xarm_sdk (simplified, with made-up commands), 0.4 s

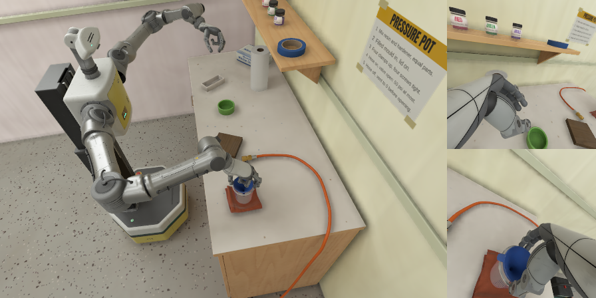R 648 -489 116, 0 0 -100, 97 -26 0, 75, tips 11 6 134, 26 97 136, 7 98 135, -11 47 60. L 610 222 299, 0 -71 -71, -100 0 0, 26, tips 15 -30 134, 26 -71 135, 7 -72 135, -11 -43 71. Camera 572 -1055 984, 1 65 -76, 99 -10 -7
right.set_servo_cartesian([648.2, -489.4, 115.5, 179.9, 0.0, 74.8])
right.set_gripper_position(615)
right.move_thumb(11.3, 6.0, 134.1)
right.move_index(25.9, 96.9, 135.5)
right.move_middle(6.9, 97.7, 135.3)
right.move_ring(-10.7, 46.9, 60.3)
left.set_servo_cartesian([610.1, 222.0, 298.8, -179.9, -45.0, -90.0])
left.set_gripper_position(210)
left.move_thumb(15.2, -29.8, 133.9)
left.move_index(25.7, -71.5, 135.2)
left.move_middle(7.0, -71.6, 135.4)
left.move_ring(-10.5, -43.5, 71.3)

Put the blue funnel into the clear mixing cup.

right.set_servo_cartesian([648.4, -489.6, 115.6, 179.8, 0.0, 74.8])
right.set_gripper_position(709)
right.move_thumb(10.2, -1.7, 134.0)
right.move_index(25.9, 103.7, 135.5)
right.move_middle(6.9, 104.5, 135.3)
right.move_ring(-10.7, 45.9, 63.3)
left.set_gripper_position(212)
left.move_thumb(14.6, -29.2, 133.8)
left.move_middle(6.5, -72.3, 135.5)
left.move_ring(-10.6, -43.5, 71.4)
